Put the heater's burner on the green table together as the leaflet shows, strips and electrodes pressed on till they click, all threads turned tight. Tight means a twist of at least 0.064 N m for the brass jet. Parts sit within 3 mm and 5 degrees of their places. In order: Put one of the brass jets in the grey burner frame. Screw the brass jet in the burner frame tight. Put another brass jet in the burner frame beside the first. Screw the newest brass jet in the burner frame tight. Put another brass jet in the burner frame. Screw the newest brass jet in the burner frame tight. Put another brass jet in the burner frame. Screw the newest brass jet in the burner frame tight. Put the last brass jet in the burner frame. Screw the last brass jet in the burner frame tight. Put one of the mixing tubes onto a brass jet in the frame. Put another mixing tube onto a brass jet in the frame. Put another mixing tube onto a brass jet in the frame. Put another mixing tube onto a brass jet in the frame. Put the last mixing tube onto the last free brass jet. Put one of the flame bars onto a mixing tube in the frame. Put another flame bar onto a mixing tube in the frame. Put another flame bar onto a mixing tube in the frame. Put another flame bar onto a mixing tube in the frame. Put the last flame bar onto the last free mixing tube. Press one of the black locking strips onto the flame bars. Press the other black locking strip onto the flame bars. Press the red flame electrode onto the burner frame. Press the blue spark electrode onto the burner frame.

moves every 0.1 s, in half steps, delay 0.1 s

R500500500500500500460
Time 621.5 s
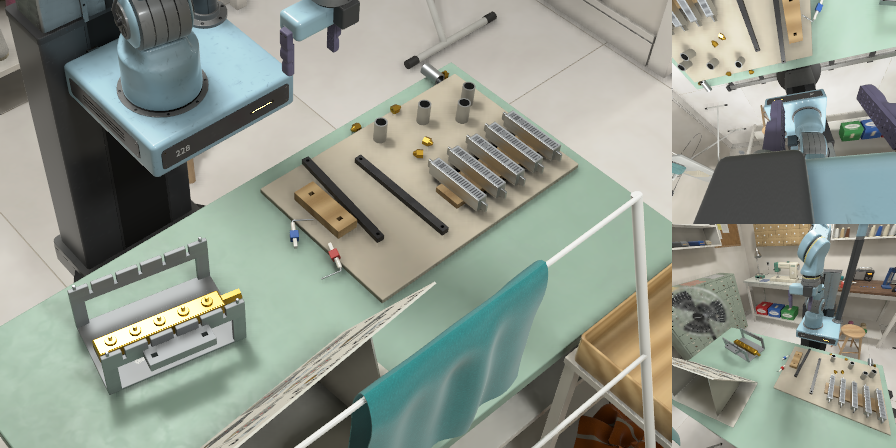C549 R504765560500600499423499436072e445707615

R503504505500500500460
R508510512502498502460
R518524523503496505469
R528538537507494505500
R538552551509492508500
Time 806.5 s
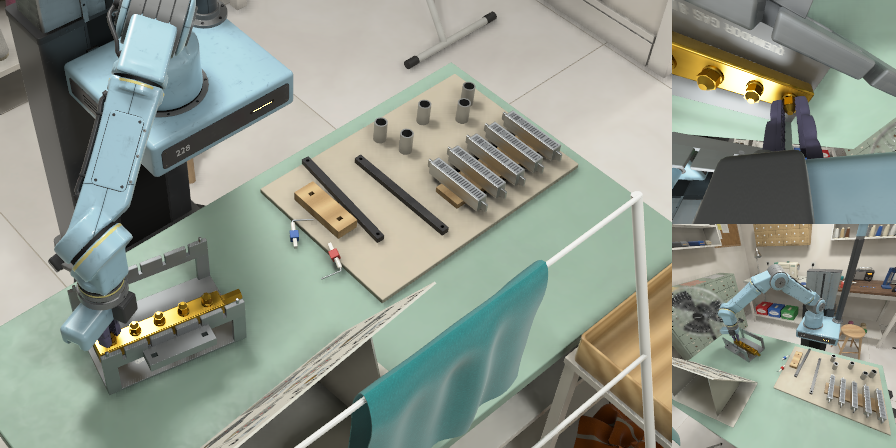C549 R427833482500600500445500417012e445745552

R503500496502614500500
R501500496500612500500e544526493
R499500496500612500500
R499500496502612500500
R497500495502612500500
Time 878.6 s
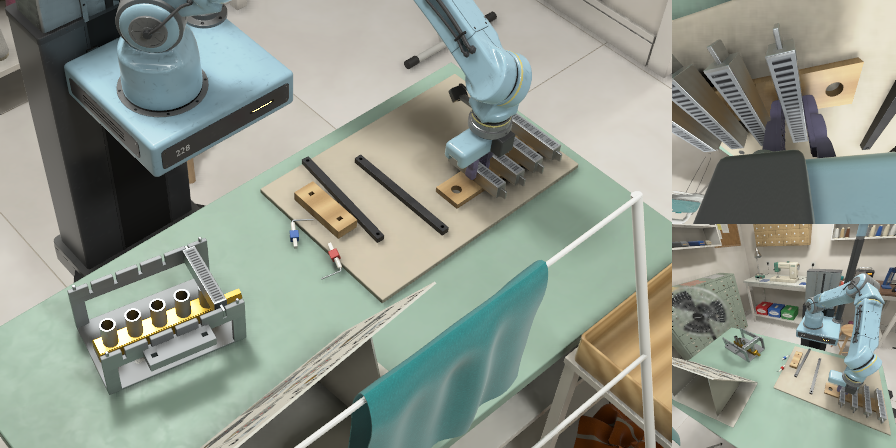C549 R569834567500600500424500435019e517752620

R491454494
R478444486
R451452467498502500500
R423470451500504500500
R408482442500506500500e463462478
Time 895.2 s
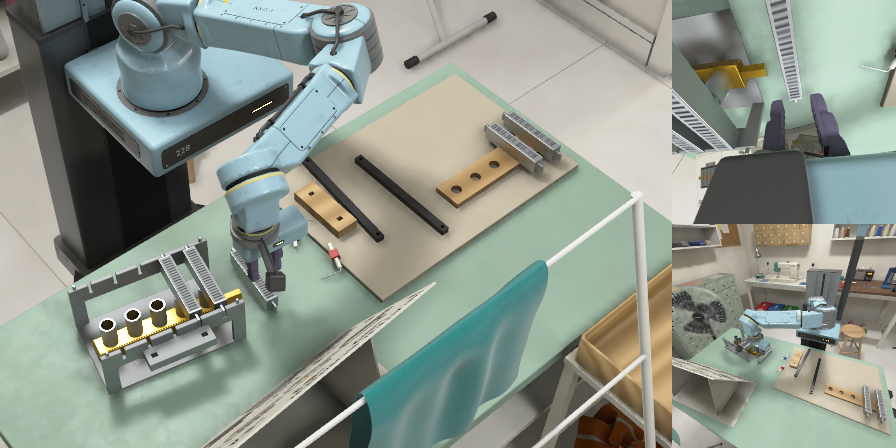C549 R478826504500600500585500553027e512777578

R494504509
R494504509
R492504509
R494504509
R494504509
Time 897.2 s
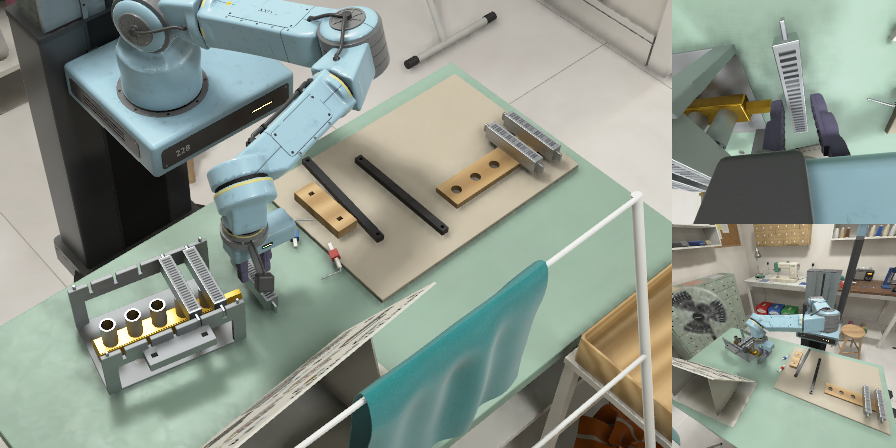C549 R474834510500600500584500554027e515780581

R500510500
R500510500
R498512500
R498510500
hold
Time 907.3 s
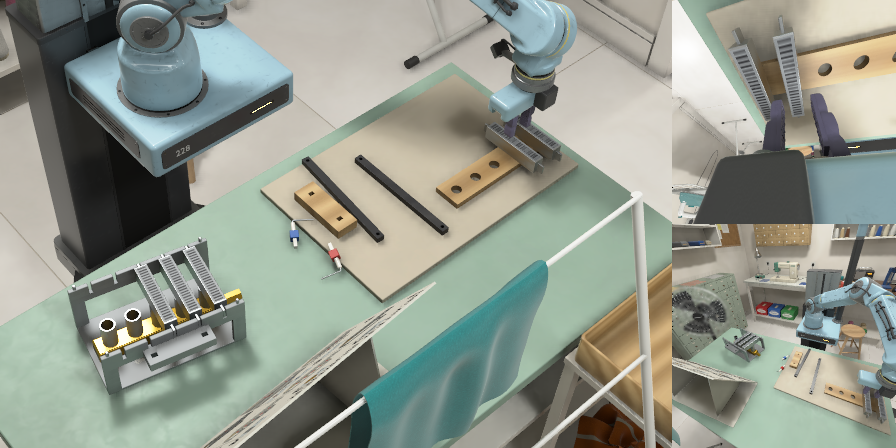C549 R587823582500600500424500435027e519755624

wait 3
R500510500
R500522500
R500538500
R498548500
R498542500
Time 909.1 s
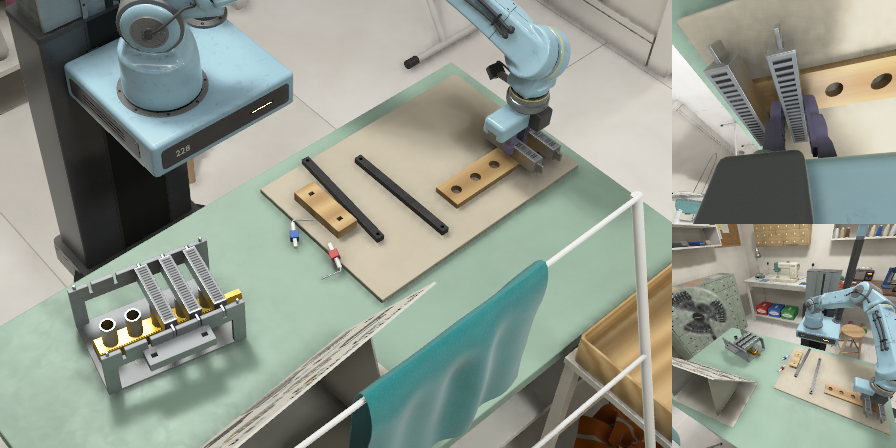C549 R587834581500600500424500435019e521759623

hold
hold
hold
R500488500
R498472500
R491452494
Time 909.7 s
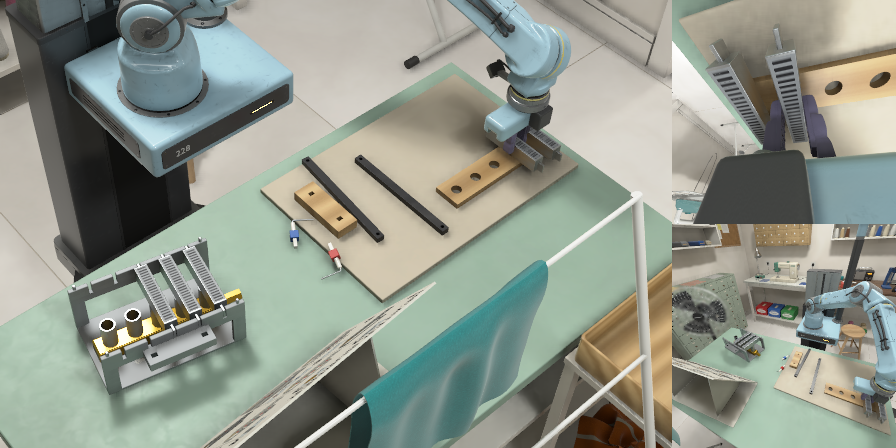C549 R587833581500600500424500435019e521758623

R476442484e482466501
R447454465500502502500
R420470448500504500500
R403480437500504500500
R401484437500504500500
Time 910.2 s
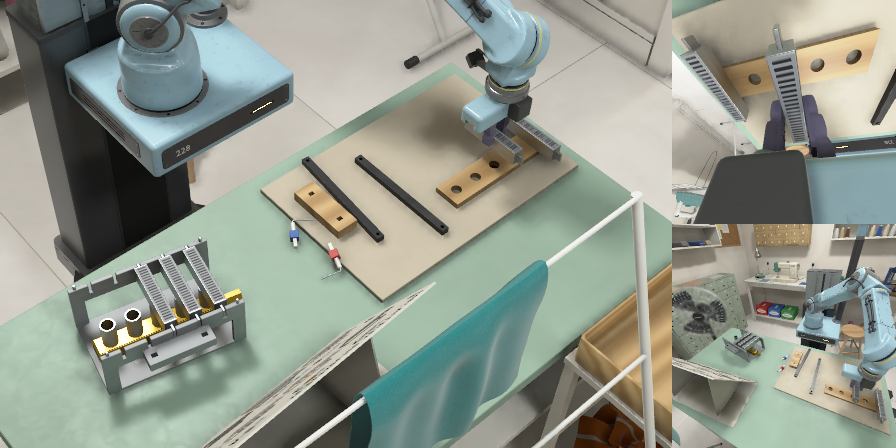C549 R573821573501600500422500437019e514747622

R402486435500504502500
R400486434500504502500e460460475
R402486435500504500500e462464475
R403486437500504500500
R400486434500504500500
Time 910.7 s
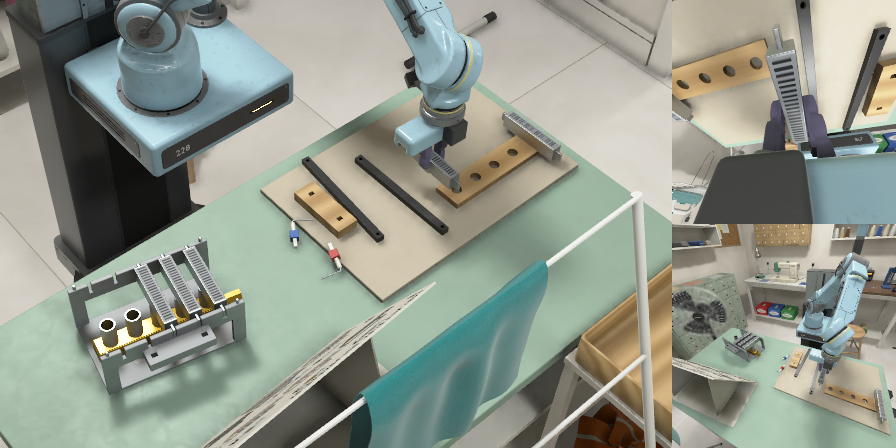C549 R545818555501600500420500440019e502734616

R398486434500504502500
R400486434500504502500
R403486435500504500500
R403486437500504500500e465486466
R401486437500504500500e467490466
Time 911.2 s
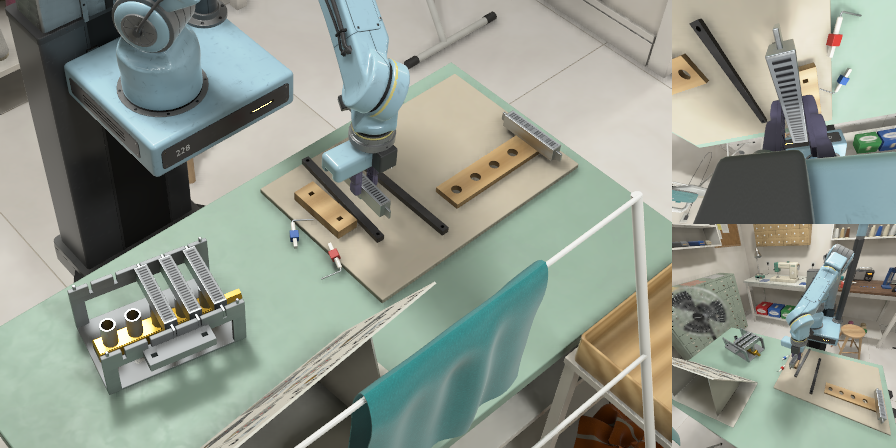C549 R518814538500600500418500443019e490727605

R401486437500504500500
R400486432500504502500
R400486434500504502500
R403488437498504500500
R400486434498504500500
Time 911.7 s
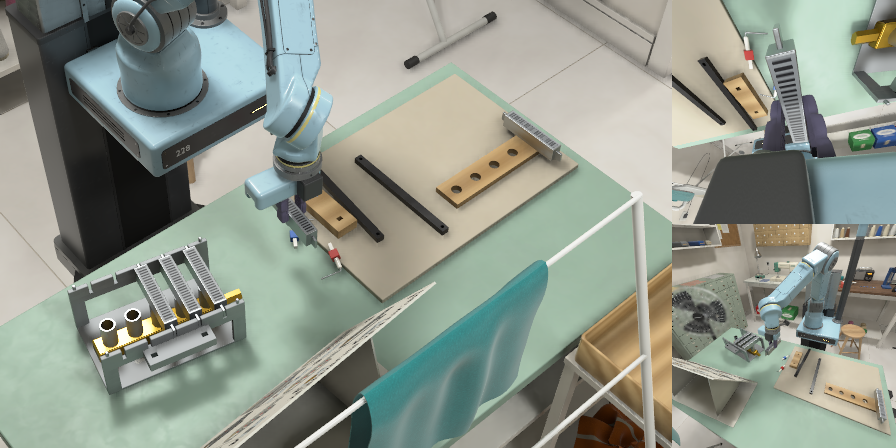C549 R490811521500600500416500446019e480725594

R400486434500504500500e468510452
R403488435500504500500e470514450
R403486437500506500500
R400486434
R400488434500504500500
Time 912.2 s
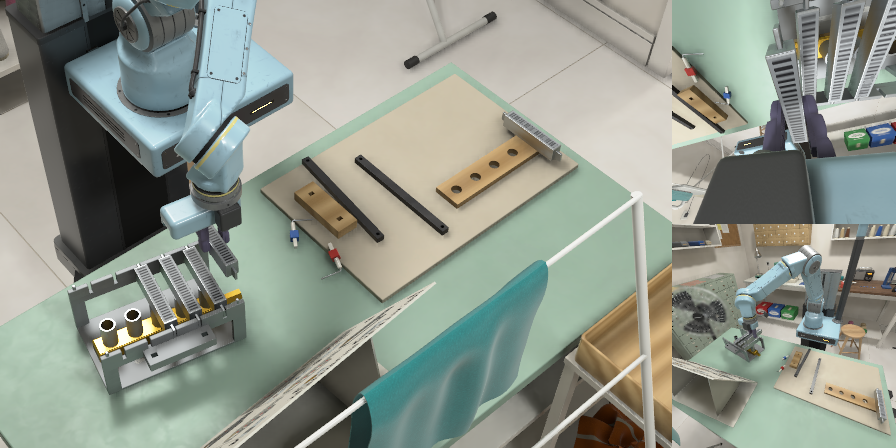C549 R463807503500600500414500450019e470727581

R403490437500504500500
R405494439498504500500
R424522449498504500500
R449546465e485536455
R474546484
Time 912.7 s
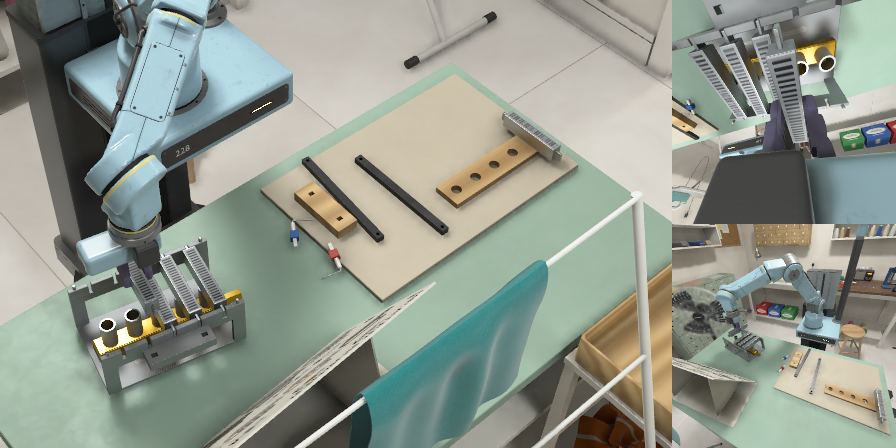C549 R439809488500600500412500452019e457734565

R490532496
R500516502
hold
hold
R500498500
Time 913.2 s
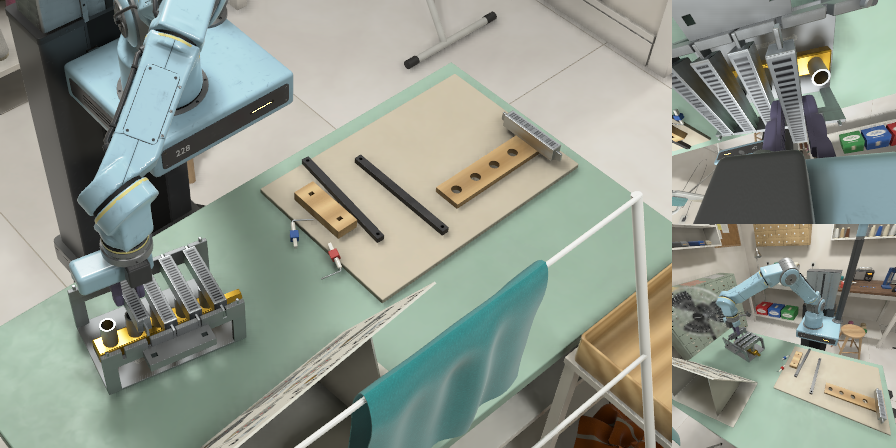C549 R437815487500600500412500452019e457738561

hold
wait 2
R500508500
R500518500
R500524500
R500526500
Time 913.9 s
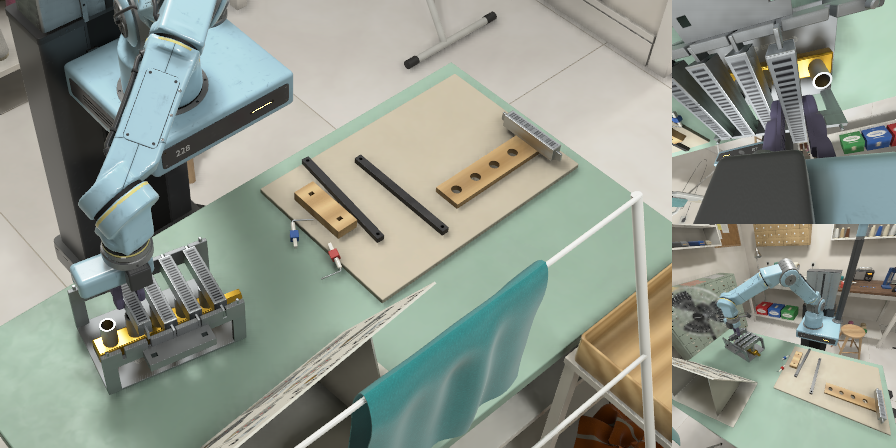C549 R437818486500600500412500452019e457739561

R500522500
R500516500
hold
hold
hold
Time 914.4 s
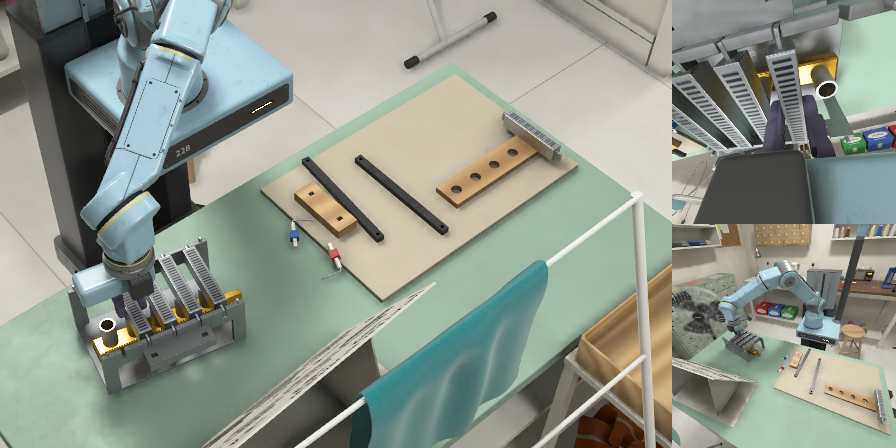C549 R437822487500600499412500453019e458740559

R500500500502500500510
R500500500502500500508
hold
hold
R500494500
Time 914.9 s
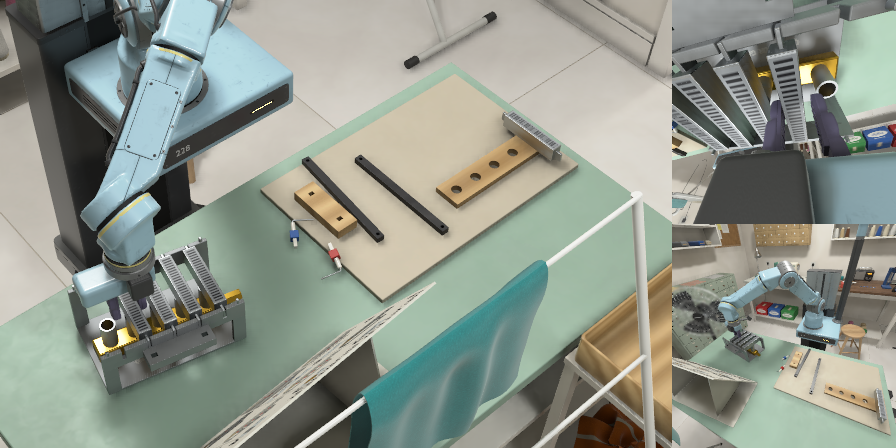C549 R437822487500600500412500453027e458741559

R502484500
R504464503
R506442503
R522438514
R553456535500498500500
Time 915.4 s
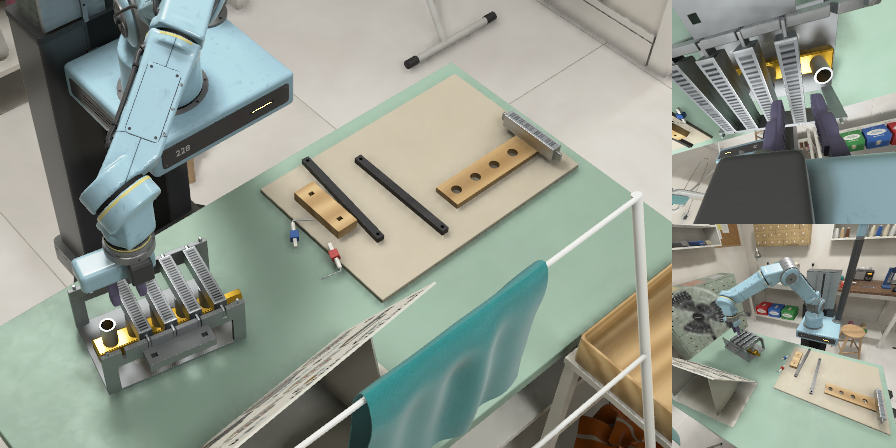C549 R438812487500600500412500453027e457738561

R580480554e543466556
R593496562500496500500e551470561
R595508563500496500500
R595512563500496500500
R597510565500496500500
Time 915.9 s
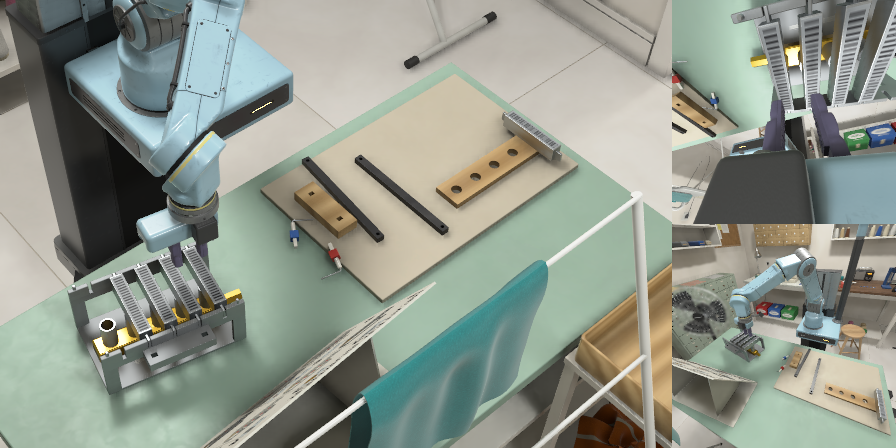C549 R461810502500600500413500450027e467729576

R598510565500496500500
R598510565500496500500
R595510563502496500500e540494549
R595508563502496500500e540498549
R598510565500496500500
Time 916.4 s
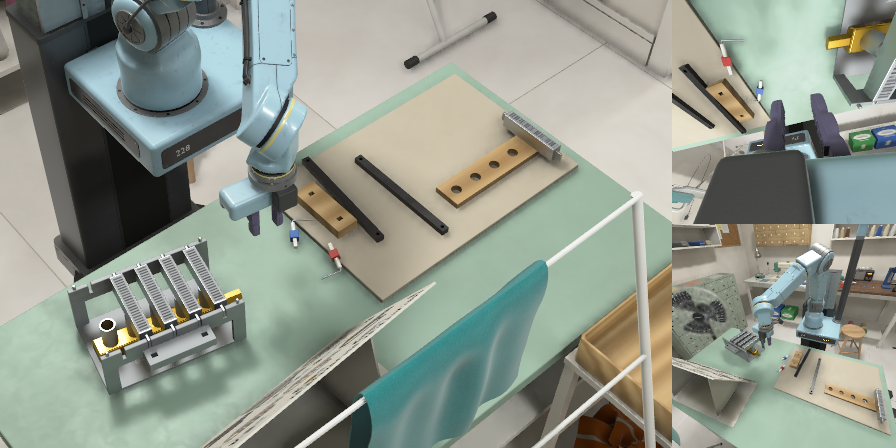C549 R487812519500600500415500447027e477725590

R597510565500496500500
R595510565500496500500
R595510563500496500500
R595510563500496500500
R597510563500496500500e542516542
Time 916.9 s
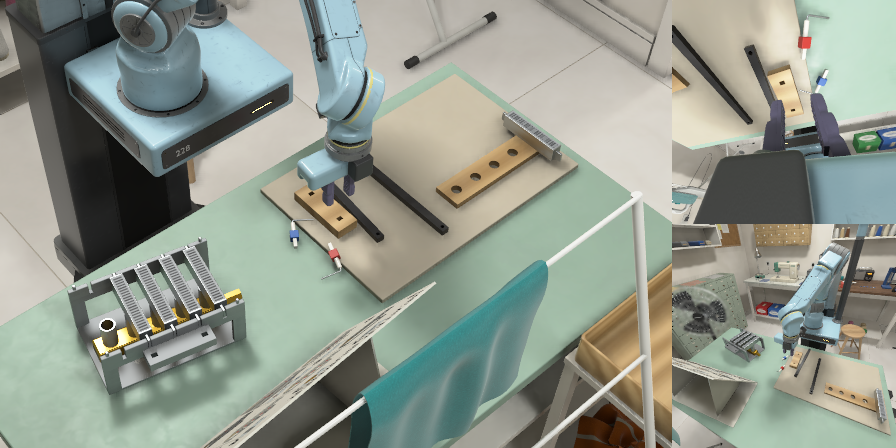C549 R514815537500600500417500444027e487726603

R597510565500496500500e544520542
R595510563500496500500e538522537
R595510563502496498500e539524533
R595510563502496500500
R597510565500496500500
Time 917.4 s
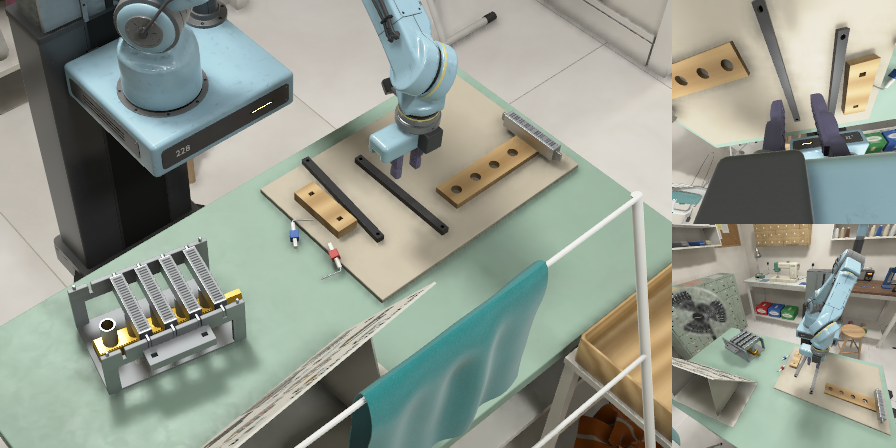C549 R541818554500600500419500441027e498731614

R597510565500496500500
R597510565500496498500
R597512563500496498500
R597510563500496500500
R598510565500496500500
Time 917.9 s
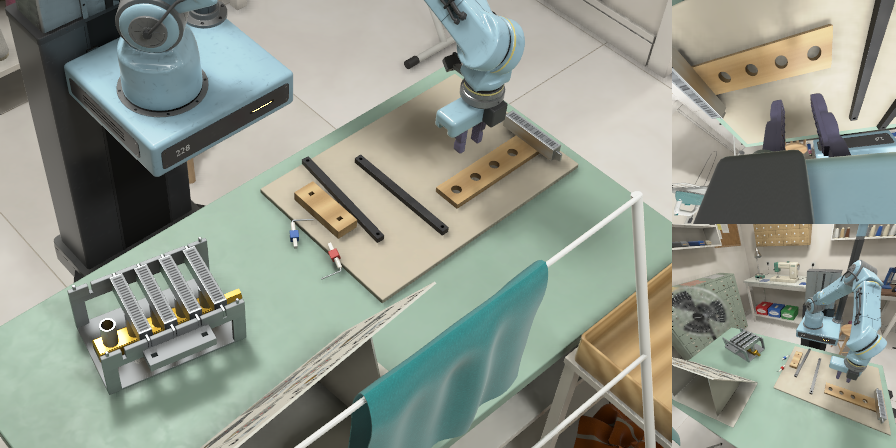C549 R567820571500600500422500438027e509741621

R597510565e545562522
R587510559500496498500
R578510552
R560506539500498500500
R538506525500498500500
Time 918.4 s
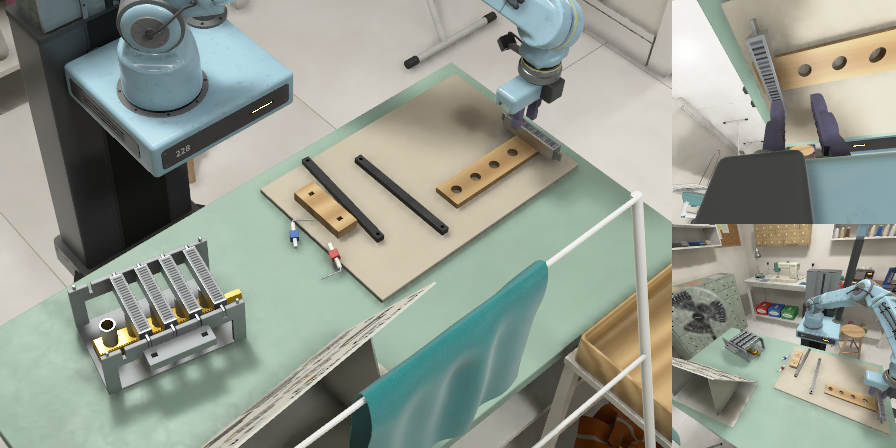C549 R592823587500600499423500436027e520757625

R520502514
R507500505
hold
hold
hold
hold
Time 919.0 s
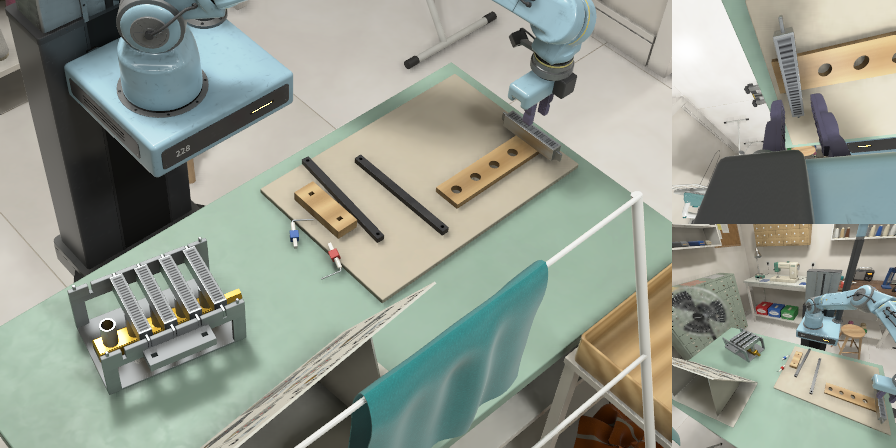C549 R595823589500600499424500435027e523762625

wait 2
R500510500
R500522500
R502538500
R502548500
R500542498
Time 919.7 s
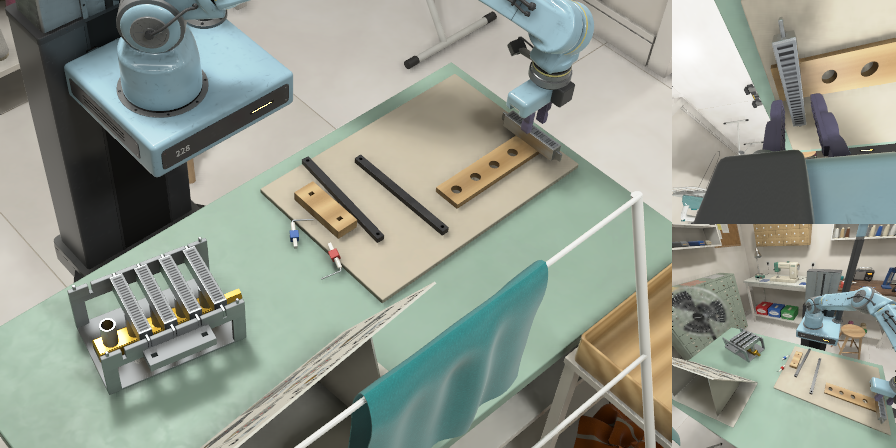C549 R596829589500600500424500435027e524764625

R498526500
R498512500
R498504498
hold
hold
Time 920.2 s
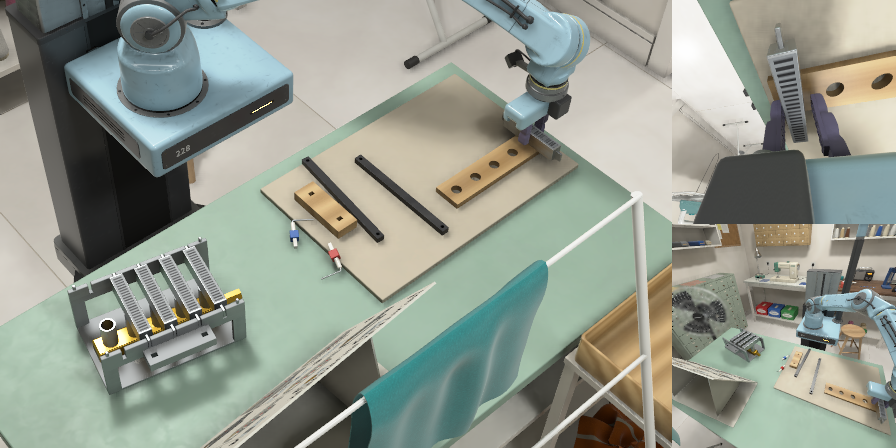C549 R595834589500600499424500435027e525766625

R500500500500500500473
hold
hold
hold
hold
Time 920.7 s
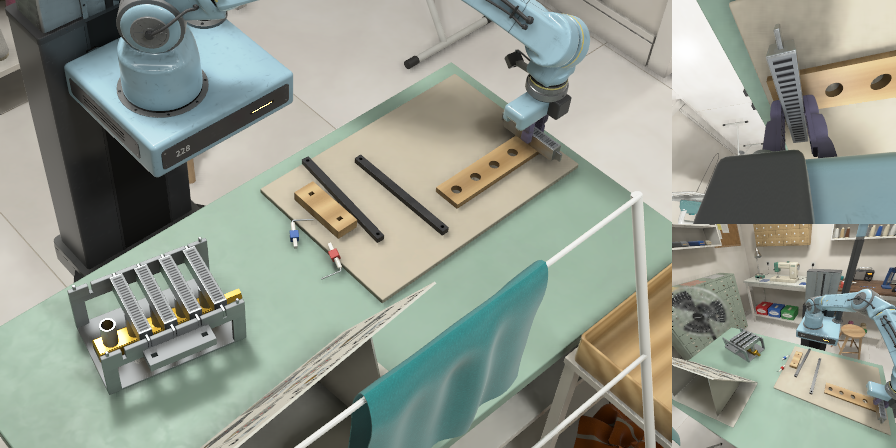C549 R595834588500600500424500435019e525766625

hold
hold
hold
R500488502
R498474500
R491454494
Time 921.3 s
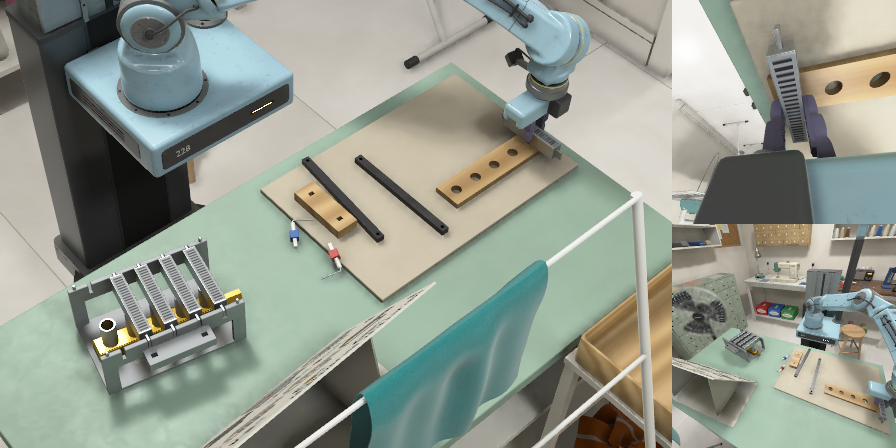C549 R595833589500600500424500435019e524765625

R480444485
R451452467500502500500
R422470448500504500500e464432500
R407480440e460434497
R405486437500504500500
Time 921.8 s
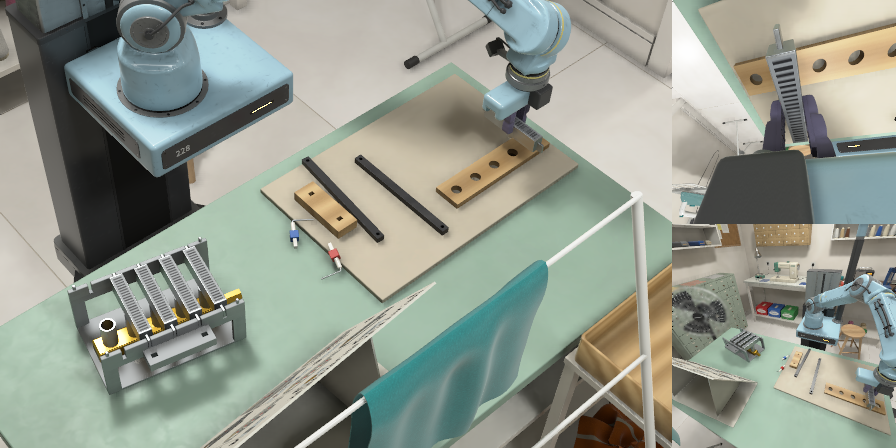C549 R582822580500600500423500436019e518753625

R402488435
R402486435500504502500
R403486437500504502500
R402488435
R403488435500504500500e462466473
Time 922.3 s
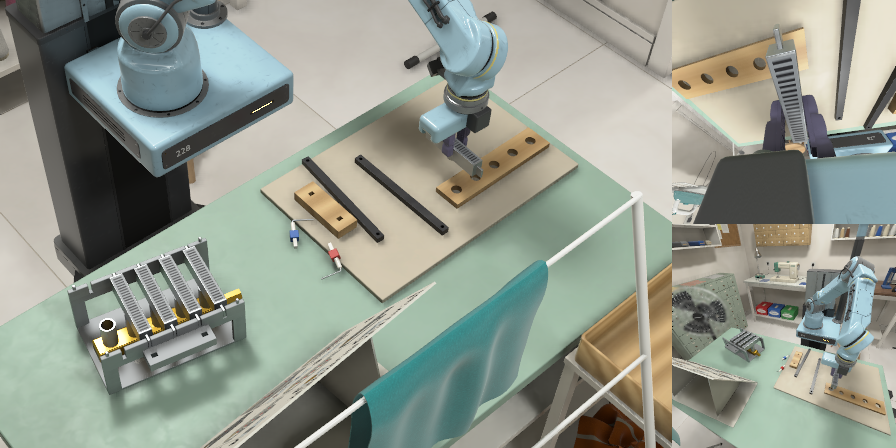C549 R555819563500600500421500439019e506737619

R403488435
R405488437500504502500
R403486435500504502500
R405488437500504500500
R403488437
